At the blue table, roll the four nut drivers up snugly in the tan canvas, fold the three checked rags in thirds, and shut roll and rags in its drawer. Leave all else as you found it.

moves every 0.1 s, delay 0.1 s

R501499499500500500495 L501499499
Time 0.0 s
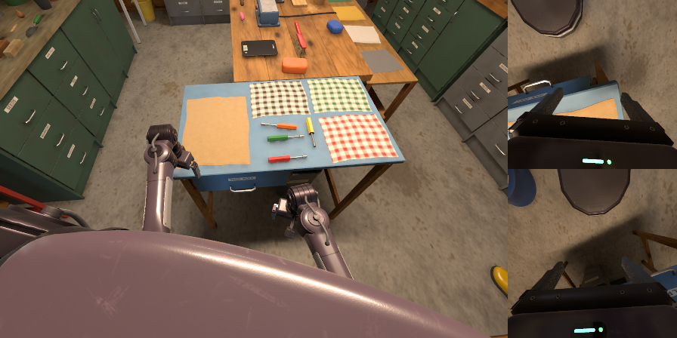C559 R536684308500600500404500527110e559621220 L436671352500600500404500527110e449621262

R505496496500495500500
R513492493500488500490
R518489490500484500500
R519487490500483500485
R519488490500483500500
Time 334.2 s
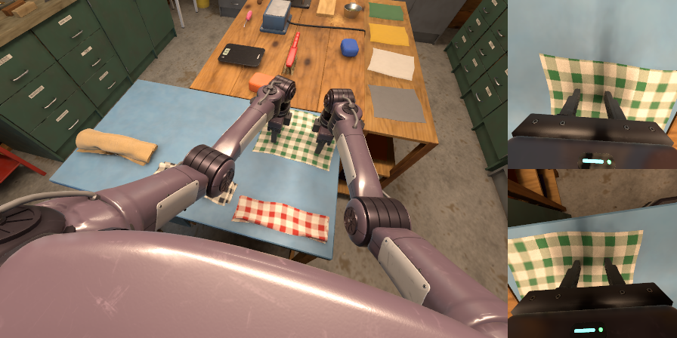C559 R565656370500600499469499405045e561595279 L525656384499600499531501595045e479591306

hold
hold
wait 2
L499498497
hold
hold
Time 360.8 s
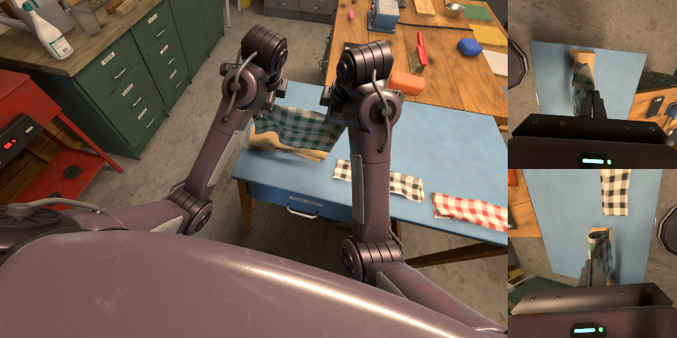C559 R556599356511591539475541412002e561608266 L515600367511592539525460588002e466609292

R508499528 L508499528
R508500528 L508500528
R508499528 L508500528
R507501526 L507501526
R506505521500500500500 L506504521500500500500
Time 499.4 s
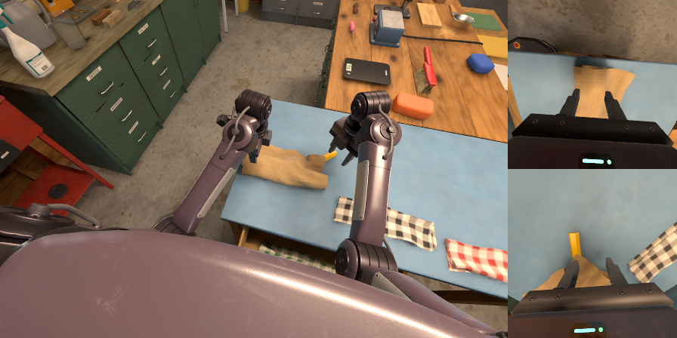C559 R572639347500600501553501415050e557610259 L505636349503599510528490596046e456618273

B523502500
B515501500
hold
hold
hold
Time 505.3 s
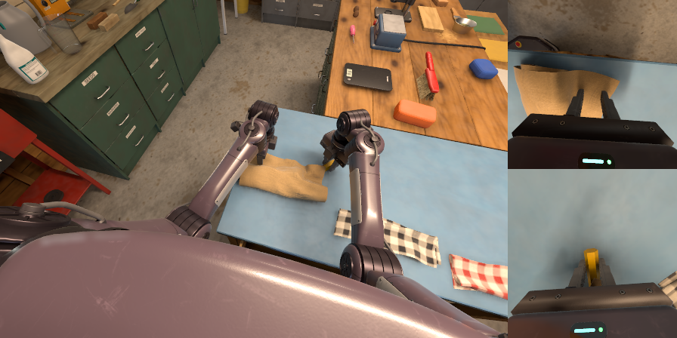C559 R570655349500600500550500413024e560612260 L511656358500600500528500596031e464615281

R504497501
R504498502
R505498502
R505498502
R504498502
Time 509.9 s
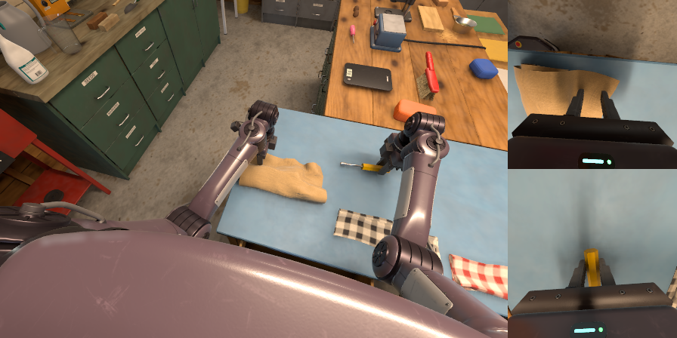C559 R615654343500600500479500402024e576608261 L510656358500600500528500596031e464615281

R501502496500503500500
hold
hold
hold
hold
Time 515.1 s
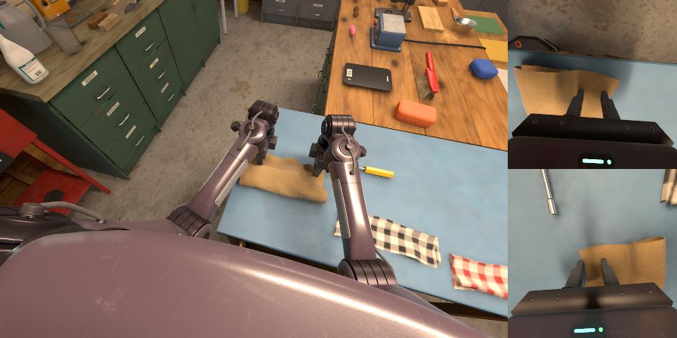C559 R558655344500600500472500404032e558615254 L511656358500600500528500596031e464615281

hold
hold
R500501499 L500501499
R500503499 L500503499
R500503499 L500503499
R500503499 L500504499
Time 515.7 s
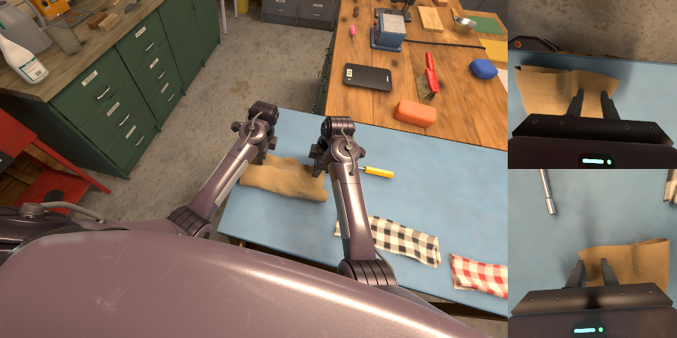C559 R558656344500600500472500404032e558615254 L511656358500600500528500596032e465615281

hold
R500503499500500500495 L500503499500500500495
hold
hold
hold
hold
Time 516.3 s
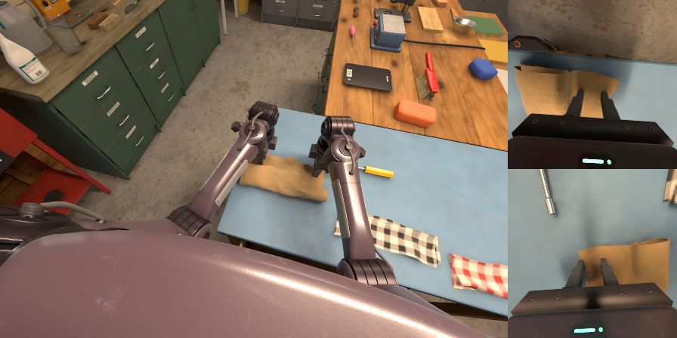C558 R559656345500600500472500404027e558614255 L511656359500600501528499596032e465615281

hold
R500502499500500499495 L499503499499500500495
hold
R500502500501500500495 L499503498500500500495
hold
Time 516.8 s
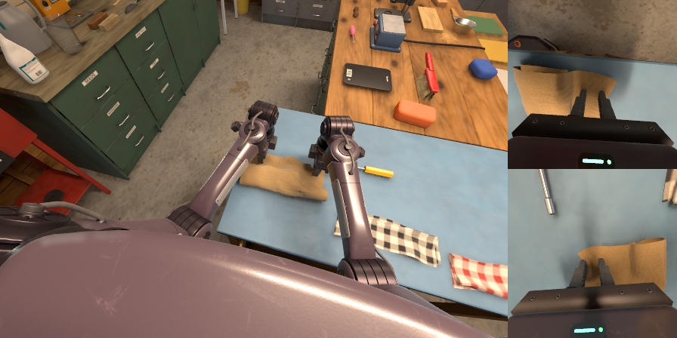C558 R558656345500600499472500404022e558614255 L511656359500600500528500596022e465615282

R500503499500500500496 L499503498499500501495
hold
R500502499500500500495 L499503498500500500496
hold
R500502499500500499497 L499504498499500501497
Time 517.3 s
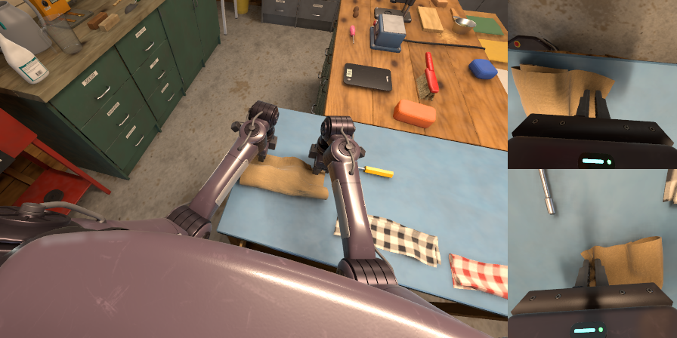C558 R558656345499600500472500404009e558614255 L511656359500600501528499596009e465615281

hold
R500503499 L499503498499500500495
hold
hold
hold
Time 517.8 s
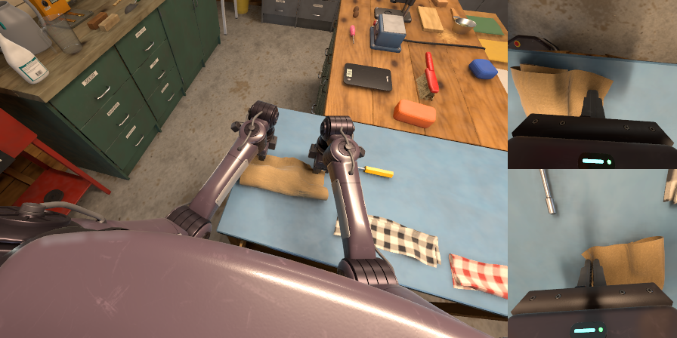C558 R558656345500600500472500404004e558614255 L511656359500600500528499596000e465615281

hold
hold
hold
hold
hold
R500502498
hold
R500503499
R500503498500500500500
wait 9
R500504499
hold
R500503498
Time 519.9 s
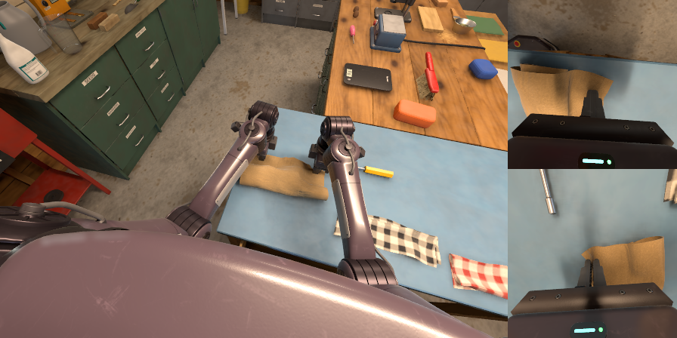C558 R558656345500600500472500404004e558614255 L511656359500600501528499596000e465615281

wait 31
L499502498
hold
hold
L498500498500500501510
L496497498499500501521
L496495499
L497494500500500500535
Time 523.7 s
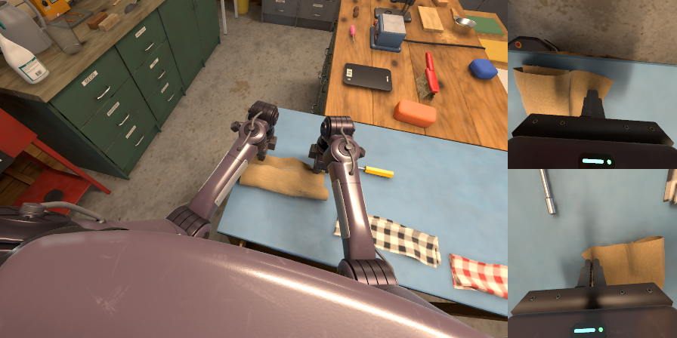C559 R558656344500600500472500404004e558614255 L510656358499600500528500596000e464615281

L496496499
L496498499500500500540
L497500499
L497501499
L498502499
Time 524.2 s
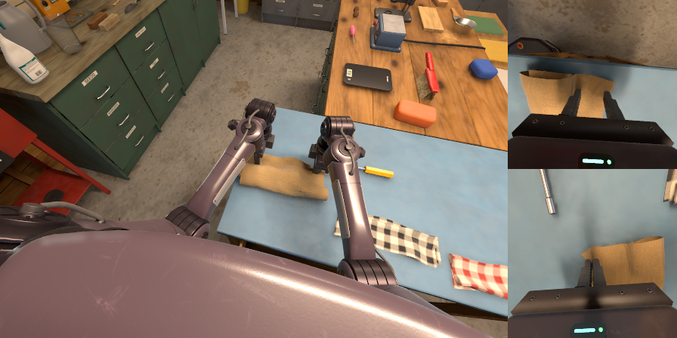C559 R558656344500600500472500404004e558615255 L508654358500600500528500596046e464615281

L499503499
L500504499
L500503500
L500502500
hold
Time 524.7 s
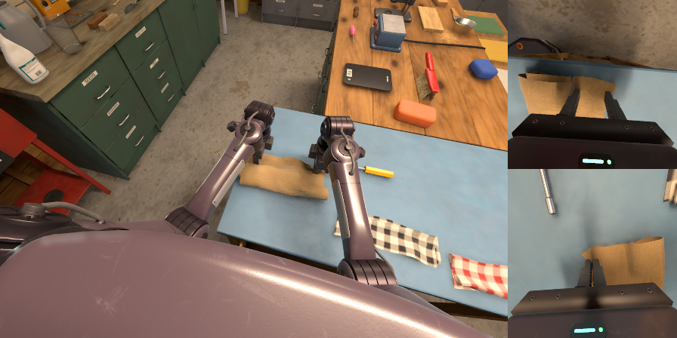C559 R558656344500600500472500404004e558615255 L508656358500600500528501596046e463615280

L500501499
hold
hold
L500502499
L500503499
hold
L500504499
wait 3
L500503499499500500494
hold
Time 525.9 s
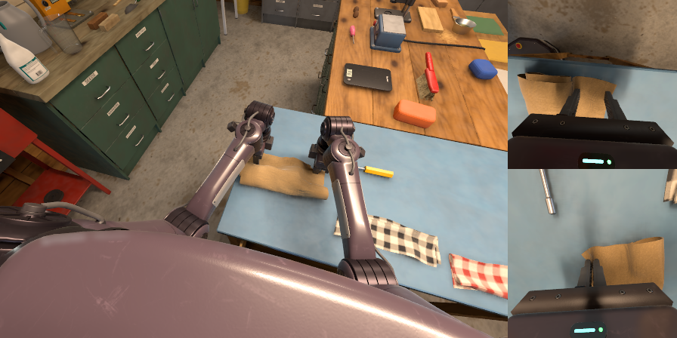C558 R559656345500600500472500404004e558615255 L508656359500600500528500596046e464615281

hold
L500504499
hold
hold
L500504498500500500495
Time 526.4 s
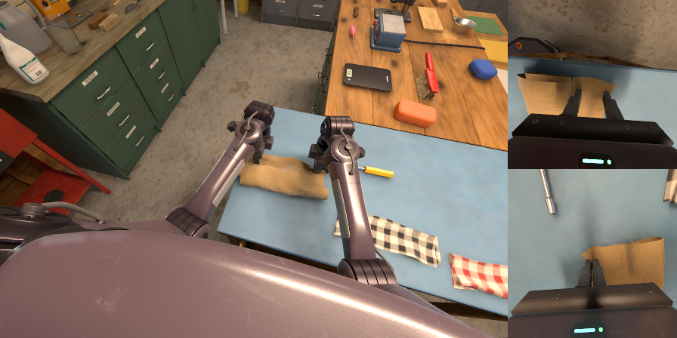C558 R558656345500600500472500404004e558615255 L508656359500600500528500596040e464615281

hold
L499504498499500501495
hold
L500504498499500500494
hold
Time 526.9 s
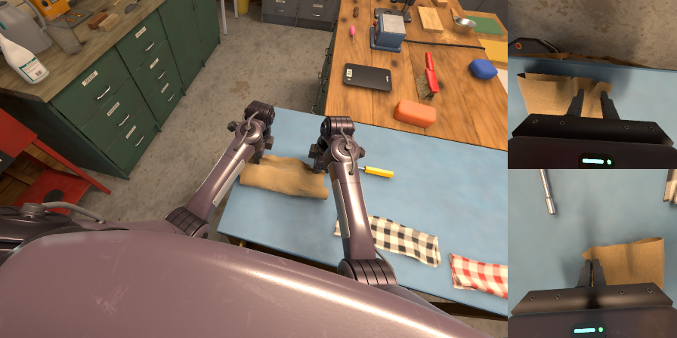C558 R558656345500600500472500404004e558615255 L508656359500600500528500596031e463615281

L499504498499500500495
hold
L499504498499500501494
hold
L499504498500500500495
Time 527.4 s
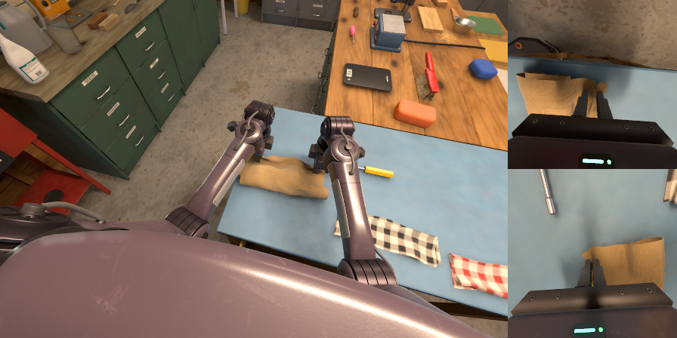C558 R558656345500600500472500404004e558615255 L508656359500600500528500596015e464615281

hold
L499504497499500500496
hold
hold
hold
L499505498
hold
L499504498
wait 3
L499505498
hold
hold
L499504498
hold
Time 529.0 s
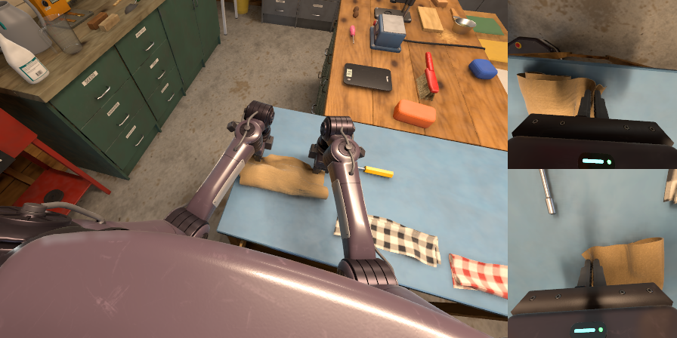C558 R558656345500600500472500404004e558615255 L508656359500600500528500596006e464615281

hold
hold
L499505498
hold
hold
L499504498
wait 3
L499505498
hold
hold
L499504498
hold
hold
L499505498
hold
L499504498
hold
hold
L499505498
hold
L499504498
hold
hold
L499505498
hold
L499504498
hold
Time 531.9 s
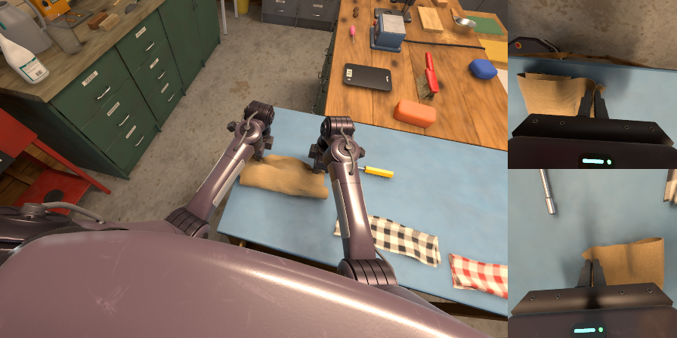C558 R558656345500600500472500404004e558615255 L508656359500600500528500596006e464615281

hold
L499505498
hold
hold
L499504498
hold
hold
hold
L499505498
hold
hold
L499504498
hold
hold
L499505498
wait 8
R500498498501500500500 L500499498
R500492497e497500499 L500493497501500500500e503500498
R500488496501500499500e497500499 L501488497502500500495
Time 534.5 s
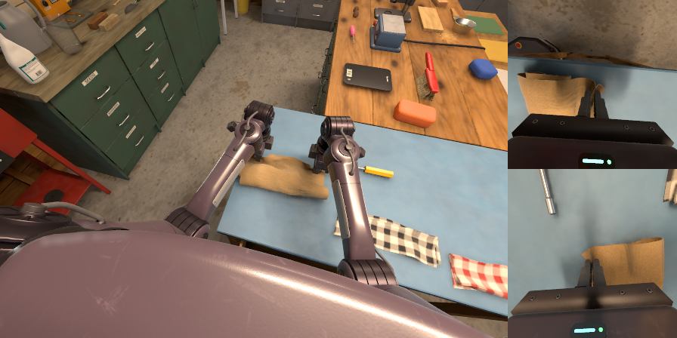C559 R558655344500600501472501404003e558615254 L508656358500600500528500596005e464615280

R499486496502500499500 L501486496502499500500
R500484495503500499500 L500484496503500500500
R500482495504500499500 L499483495504500499500
R498482493505500499500 L499481494504500498500
R497481492506500498500 L498480493505500498500
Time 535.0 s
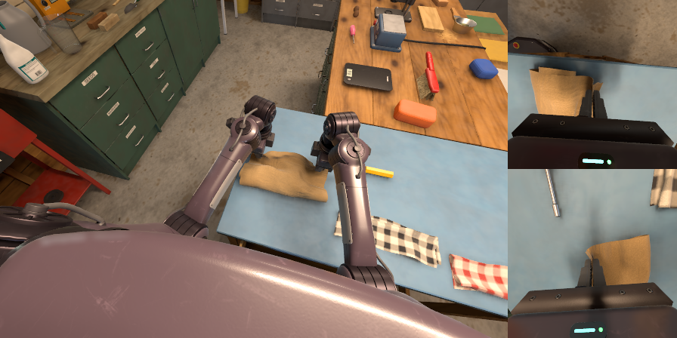C559 R558648342502600505472506404003e557616251 L508648356501600505527495596003e463616278

R498480491506500498500 L498480491506500499500
R498480490506500498500 L498480490506500499500
R497481489506500498500 L497481489506500498500
R496483487506500499500 L496483486506500498500
R496484484506500499500 L495484484506500498500
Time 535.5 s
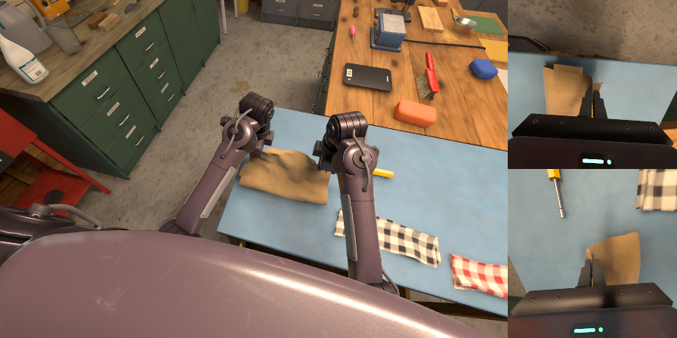C559 R557637338505598517473518405003e559618245 L507637352504599516527483595003e458618273

R495485482506500498500 L495484483507500498500
R494486481506500498500 L495485482507500498500
R495487481506500498500 L495487481506500499500
R495490480505500499500 L495490480505500499500
R494493479505500499500 L494493479505500498500
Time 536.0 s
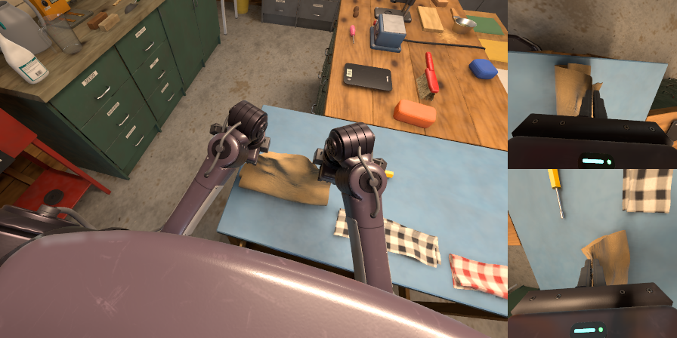C559 R554629328508595529474530408003e563620235 L504629343508596528526471592003e449620267

R494494478505500498500 L494495478505501498500
R494495477505500498500 L494495477505500499500
R494497477504500499500 L494497477504500499500
R494499477503500500500 L494499477503500499500
R493502477503500500500 L494501477503500499500
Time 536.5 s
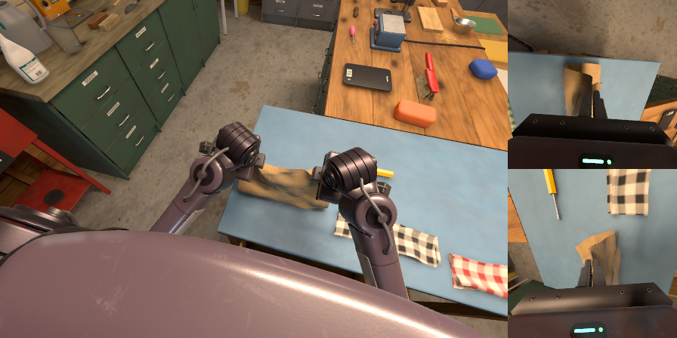C558 R551626317511592538475539412003e571620222 L501626331510592537525462589003e436620259

R493504477502500499500 L493503478e471492493
R494504477 L493504477501500500500e471490495
R494505478501500500500 L494505477501500500500e472489495
R494507478 L494507478e473489497
R494509479 L494509479e474488498
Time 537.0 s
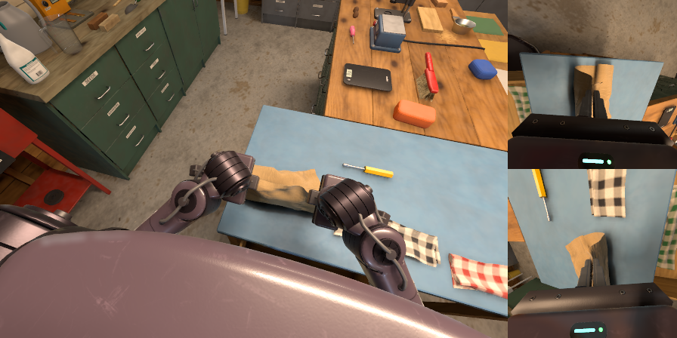C558 R547628304512590541475543413003e582617211 L497628319511591540525458587003e420615256

R495511481 L495510480e477488498
R495513482499500500500 L495512482
R495514482498500500500 L495514483499500500500
R495513483 L495514483498500500500
R495514484498500501500 L496514483498500500500
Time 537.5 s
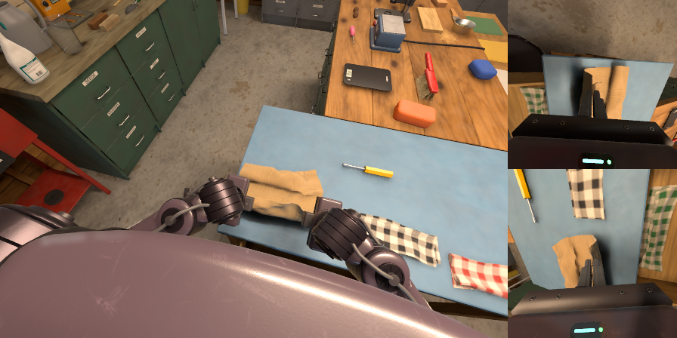C558 R544635294512591540475542413003e593611206 L494635309511591540525459587003e406608256

R496514485498500501500 L496514484498500501500
R496514486497500501500 L496514486497500501500
R497515488496499501500 L497514488496500501500
R497515489496500501500e492502489 L497515489496500501500
R497514489496500501500e490503488 L497514489497500501500
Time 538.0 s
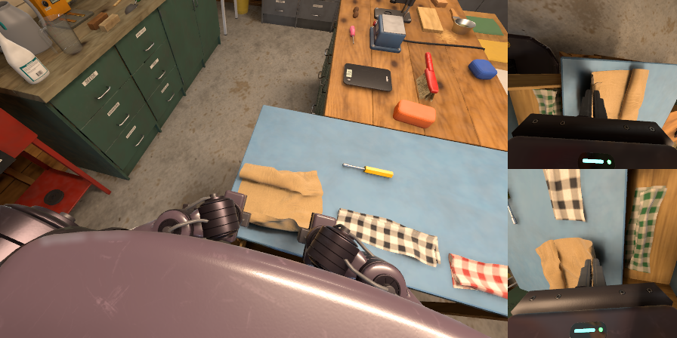C558 R542643287510593535475537411003e598607203 L492643301509593535525464590003e401603256

R496514489496500501500e490502488 L497514489497500501500e501501488
R497514490497500501500e491502490 L497513490496500501500e504503482
R498508493498500501500e494501494 L499508493e503502488
Re497501497
R500500499 L500500499
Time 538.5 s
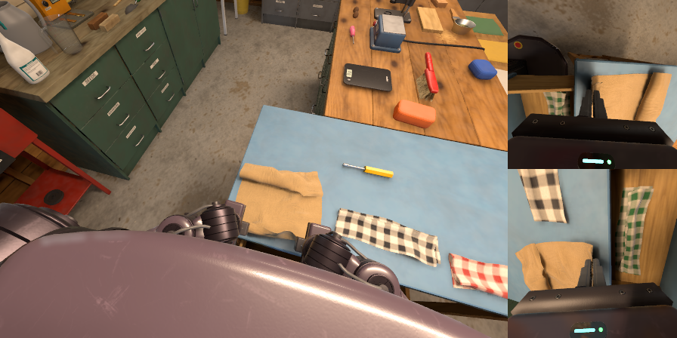C558 R541650282508595530474531409003e594608199 L491650296508595529526470592003e402604251

hold
hold
hold
hold
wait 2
R499501498497500501500 L500501498497501501500
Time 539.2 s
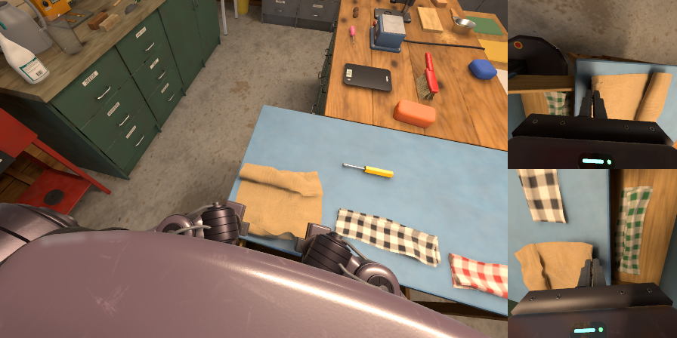C558 R541650282508595529474530408003e594608198 L491650296508595529526470592003e402604251

R498504496493500502500 L499504496493501502500
R498505494491500502500 L498505494492500502500
R499504494492500502506 L497504494492500502510e529510468
R499504495492500502500 L498504496492500502507e530510473
R500504495492500502500 L499504496492500502500e526508481
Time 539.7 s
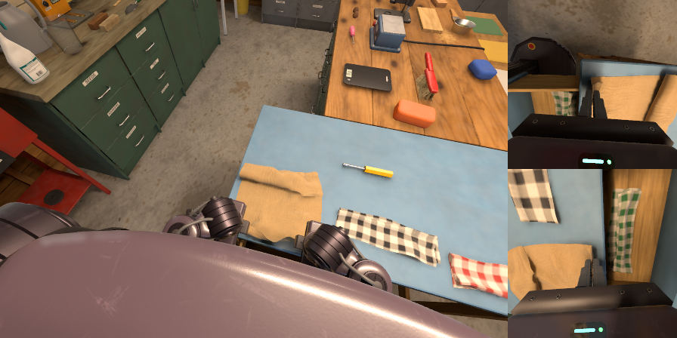C558 R540652280505598518473518406003e577612192 L490652294505598517527482594003e413609236

R500502497 L499502497e515504491
R499501499499500500500 L499501498499500501500e505501498
Le500500501
R500499498
R499500495499501500500 L499500496499500500500
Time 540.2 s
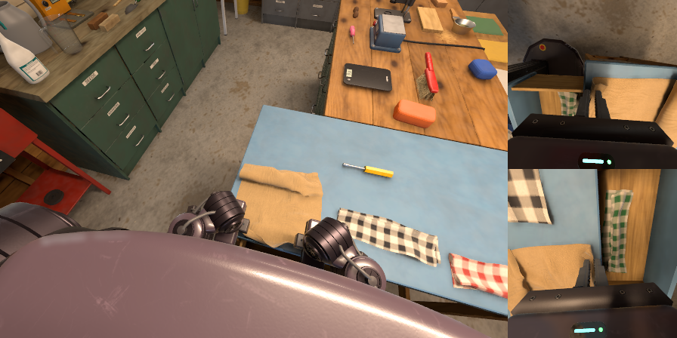C558 R540653279503599510473511404008e569613191 L490653293503599510528489595009e420611230

R498501492498501500500 L498500492498500501500
R497501490497500501500 L497501490497500501500
R497501490497500501500 L497501490497500501500
R497501490497500501500 L498501490498500500500
R498501491 L498501490498500500500
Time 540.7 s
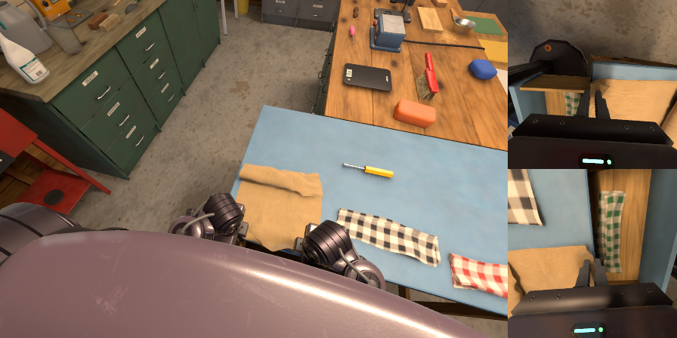C558 R539654275502600506472507404008e567612188 L489654290502600506528494596009e420610228

R498501491498500501500 L497501490497500501497
R497501491497500501500 L498500491497500501500
R498500494 L499500495e505499493
Le511499490
L500500499500500500503e514500488
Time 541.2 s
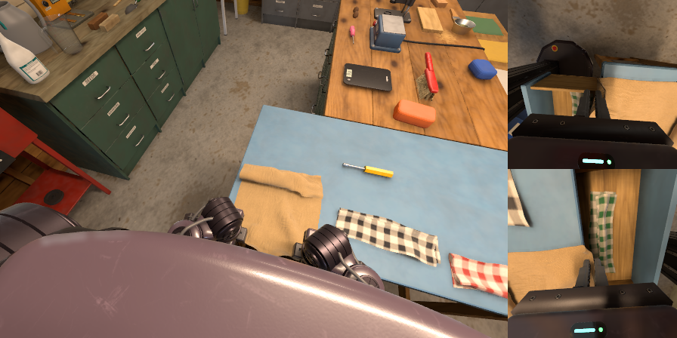C558 R538654271500600502472502404008e566611186 L488654286501600502528498596009e421609224

L500500499500500500506e515500488
R500499498500500500505 L499500497500500500507e513500490
R499499494499500500500 L498500494499500501500e507498492
R498500493498500500500 L498499494498500501500e505498494
L499499496e508499494
